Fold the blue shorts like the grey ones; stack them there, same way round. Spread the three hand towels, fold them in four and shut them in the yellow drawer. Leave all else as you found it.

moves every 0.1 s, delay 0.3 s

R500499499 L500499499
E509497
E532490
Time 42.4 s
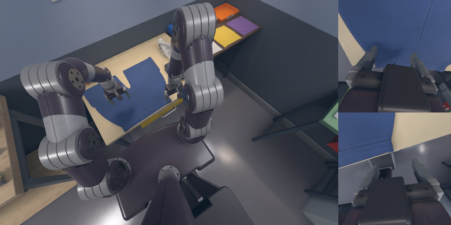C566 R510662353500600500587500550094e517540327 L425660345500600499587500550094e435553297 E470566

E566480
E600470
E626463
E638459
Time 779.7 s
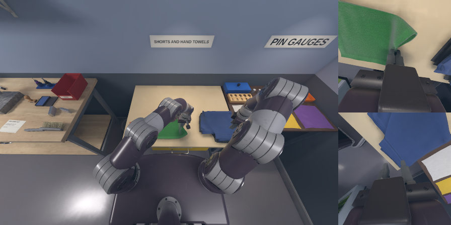C556 R612674342500600500550500586035e586560310 L528707361492600500600508499005e503598324 E500556

L490488499500500497500
L485483499500499496500
L481482500500499495500
L478484500500500495500
L477486500500500494500
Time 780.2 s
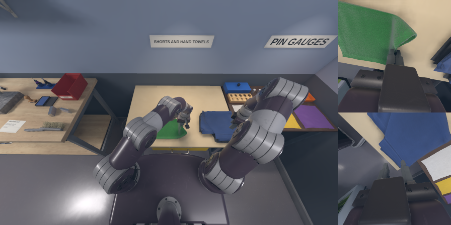C556 R612674342500600500550500586035e585560310 L526705360493600500600507499005e501595324 E500556

L476488499500500493500
L474490499500500493500
L473493499500500493500
L473495500500500493500
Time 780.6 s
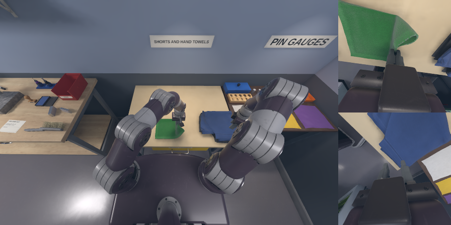C556 R612674342500600500550500586035e586560310 L518698361501600500600499500005e494585325 E500556

L473497500500500492500
L474500499500500492500
L474504499500500492500
L474508499500500492500
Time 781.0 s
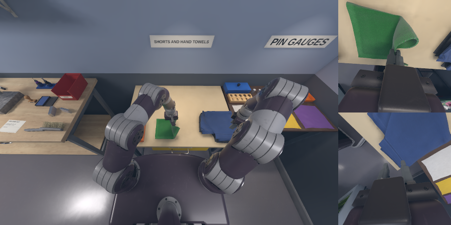C556 R612674342500600500550500586035e586560310 L508695361512599500599488500005e484579327 E500556

L475509499500500492500
L476511499500500493500
L477513499500501493500
L478515499500501494500
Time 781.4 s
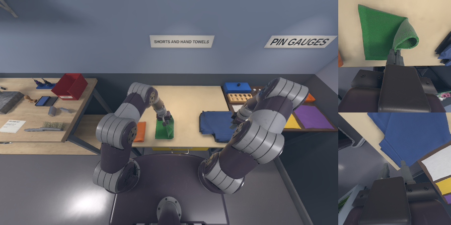C556 R612674342500600500550500586035e586560310 L497697361523597500597477500005e474580328 E500556

L479517499500500494500
L480518498500500494500
L481519499501500494500
L483519499501500495500
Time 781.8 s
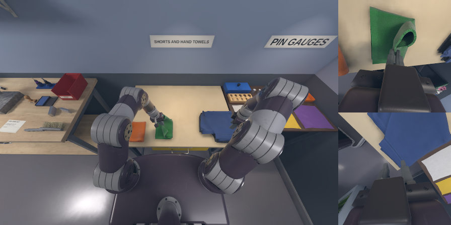C556 R612674342500600500550500586035e586560310 L488703361532595500595468500005e464586330 E500556

L486517499500500496500
L490513499500500497500
L494507499
hold
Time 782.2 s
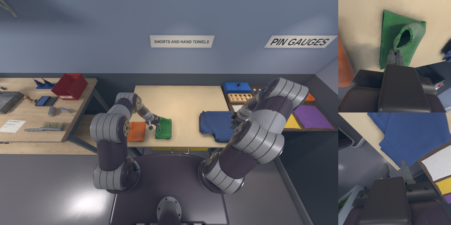C556 R612674342500600500550500586035e586560310 L481711361540592500592460499005e456595331 E500556

hold
hold
hold
L498500499
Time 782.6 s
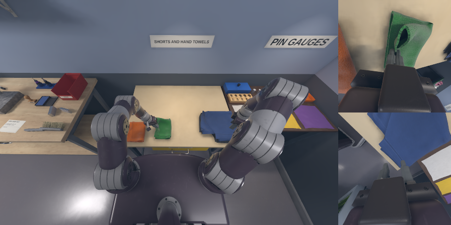C556 R612674342500600500550500586035e586560310 L478715361542591500591458500005e453599331 E500556

L497501499500500499513
L496501499
L496500499500500499514
L493499499
L490498499
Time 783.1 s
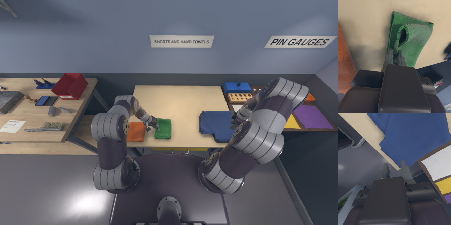C556 R612674342500600500550500586035e586560310 L477715361543590500590457500018e453600331 E500556

L488497499501500501500
L487496499501500503506
L487491499500500505500
L490485500500500507508
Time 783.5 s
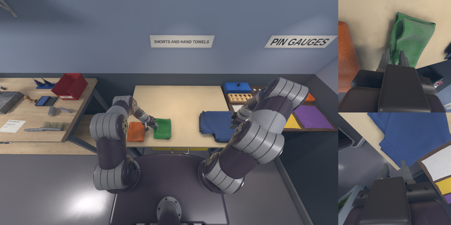C556 R612674342500600500550500586035e586560310 L474715361543590500590457500028e451600331 E500556

L497478498500500510500
L505474496500500512507
L511479494500500513500
L515489493499500512509
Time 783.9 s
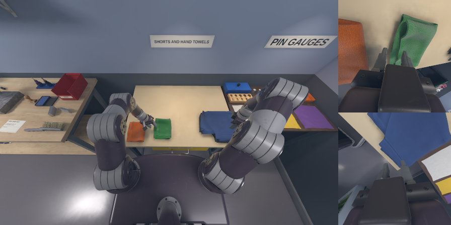C556 R612674342500600500550500586035e586560310 L470710361536593500593464499042e450595331 E500556

L518496493500500511500
L520500492500500510508
L524502491500500509500
L526504491500500508504
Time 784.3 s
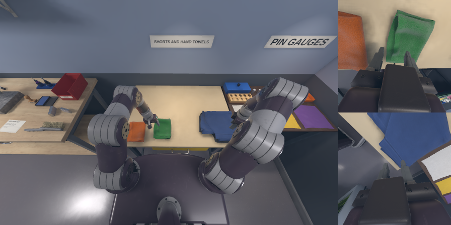C556 R612674342500600500550500586035e586560310 L475703359518598500598482500058e459584330 E500556

L524504492500500507500
L518504493500499505500
L510502496500499503500
hold
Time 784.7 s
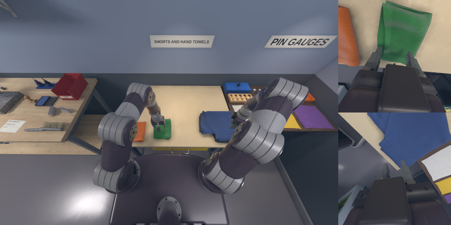C556 R612674342500600500550500586035e586560310 L485705355505600500600495499070e473582331 E500556

hold
hold
L499508501
L499517502
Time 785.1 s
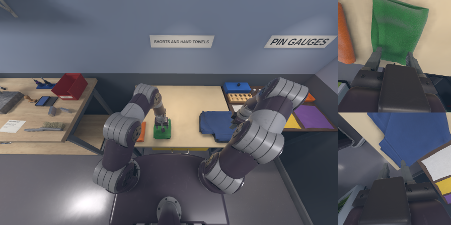C556 R612674342500600500550500586035e586560310 L488706354500600500600500500070e479583330 E500556

L499522503
L499520503500500500500
L499512502
hold
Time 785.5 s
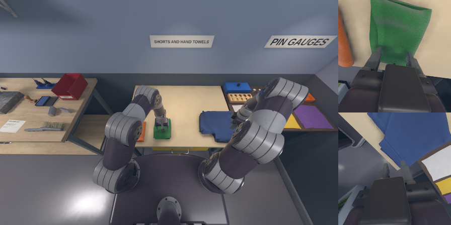C556 R612674342500600500550500586035e586560310 L488711355500600500600500500070e479587332 E500556

L499499499
hold
hold
L499502499
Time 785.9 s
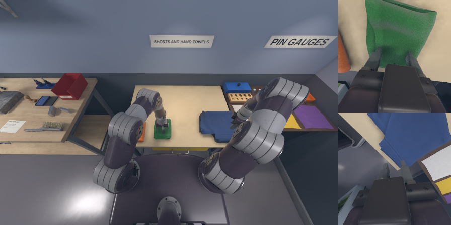C556 R612674342500600500550500587035e586560310 L488715356500600500600500500070e480592333 E500556

L499504499
L499505499
L500505499
L500505499
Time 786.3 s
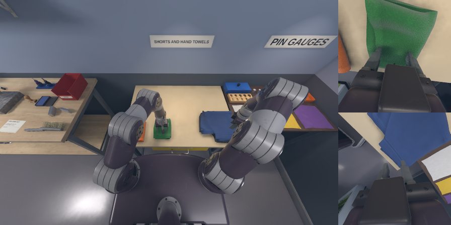C556 R612674342500600500550500586035e586560310 L488716356500600500600500500070e479592333 E500556

L499505499
L499498499
hold
hold
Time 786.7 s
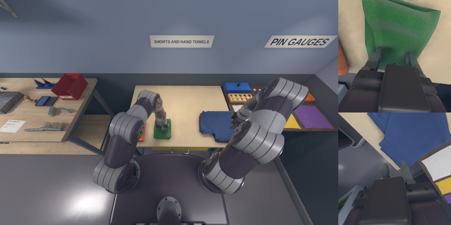C556 R612674342500600500550500586035e586560310 L488718356500600500600500500070e480595334 E500556

hold
hold
hold
hold
hold
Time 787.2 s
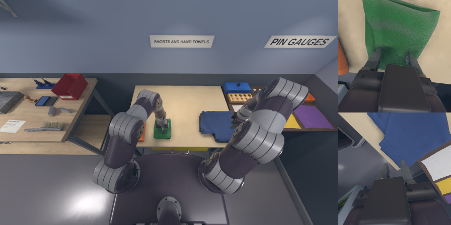C556 R612674342500600500550500586035e586560310 L488717356500600500600500500070e480594334 E500556

L499500498
L499500496
L499500492
L499500487
L499500483
L499500481
L499500479
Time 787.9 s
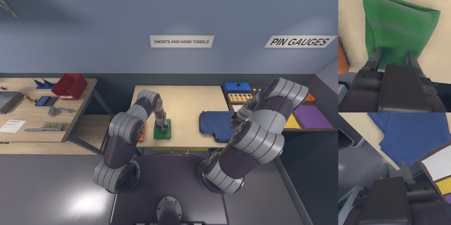C556 R612674342500600500550500586035e586560310 L488717355500600500600500500070e480594333 E500556

L500500479
L500500477
L499500477
L499500477
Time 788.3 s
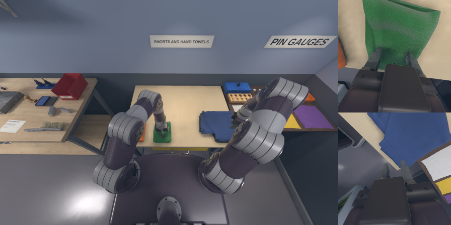C556 R612674342500600500550500586035e586560310 L488717348500600500600500500070e481592331 E500556

L499500478
L499500479
L499500481
L499500484
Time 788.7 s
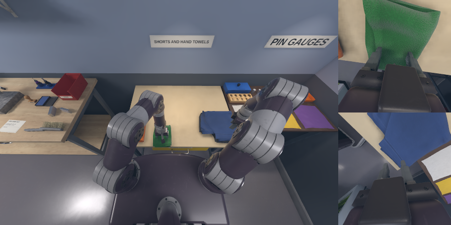C556 R612674342500600500550500586035e586560310 L488717338500600500600500500070e484591329 E500556

L499500488
L500500491
hold
L499500498
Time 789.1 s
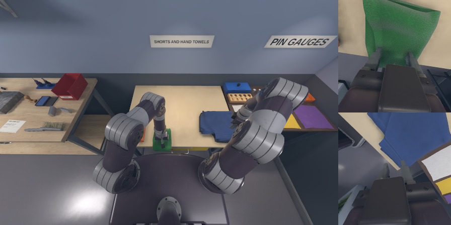C556 R612674342500600500550500586035e586560310 L488717331500600500600500500070e485590325 E500556

hold
hold
Le491503481
hold
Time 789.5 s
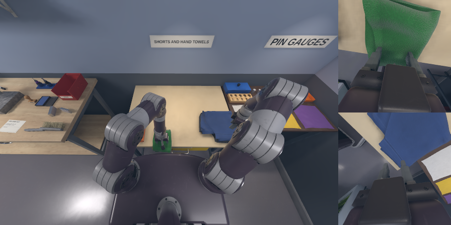C556 R612674342500600500550500586035e586560310 L488717329500600500600500500070e486590325 E500556

L499497499
L499488499
L497480500
Re500501500 L495477502e496478502
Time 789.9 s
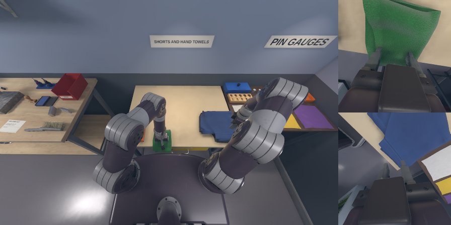C556 R612674342500600500550500586035e586560310 L488717329500600500600500500070e486590325 E500556

L489478503
Re500502500 L480483507e484483509
L470487510499500501500
L462490512
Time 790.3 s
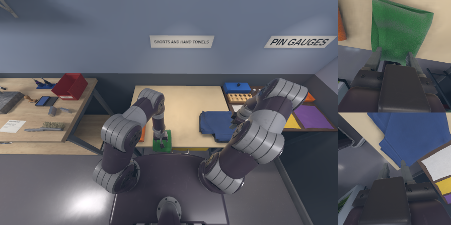C556 R612674342500600500550500586035e586561310 L487710329500600500600500500070e484584324 E500556

L457492514
L457494514
L458496514
L461499514
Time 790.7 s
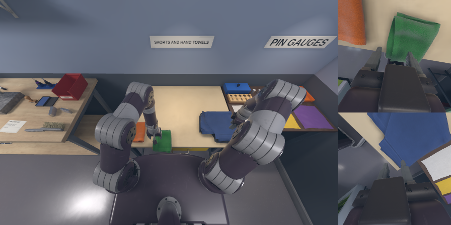C556 R612675342500600500550500587035e586562310 L474705334500600499600500500070e474578328 E500556

L464501515
L465503515
L464505515
L464508515
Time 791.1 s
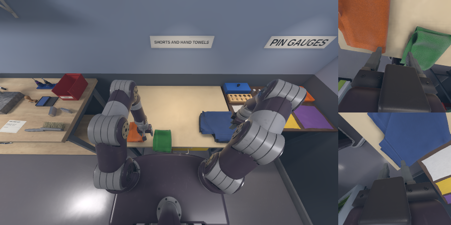C556 R612675342500600500550500587035e586562310 L458704340500600499600500500070e459577331 E500556

L466509515
L472508512
L480507508
L490504504
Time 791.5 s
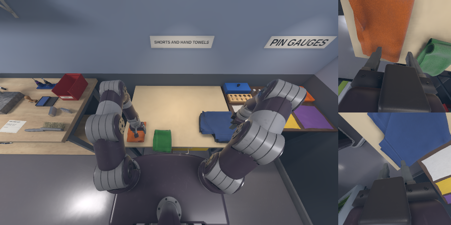C556 R612675342500600500550500586035e586562310 L444707345500600499600500500070e446580334 E500556

hold
hold
hold
L499499499
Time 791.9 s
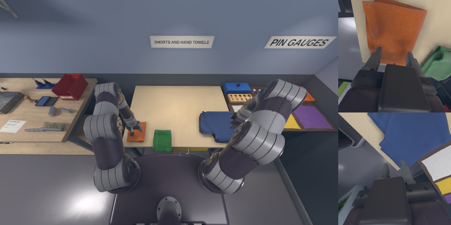C556 R612675342500600500550500586035e586562309 L437710349500600499600500500070e440584334 E500556

L499503499
L498513500501501500500
L498520500
L499514499501500500500
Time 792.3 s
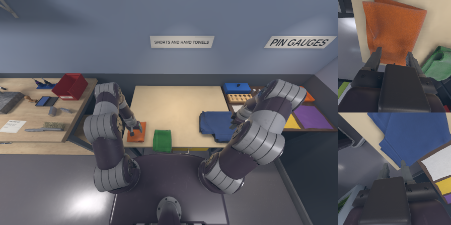C556 R612675342500600500550500586035e586562310 L437710349500600499600500500070e440584334 E500556

hold
hold
hold
hold
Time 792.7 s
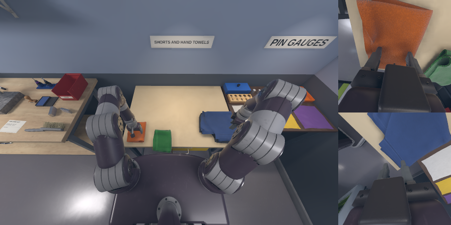C556 R612675342500600500550500586035e586562309 L437716349500600500600500499070e439590335 E500556

hold
L499501500
L499504500
L499505499
L500505499
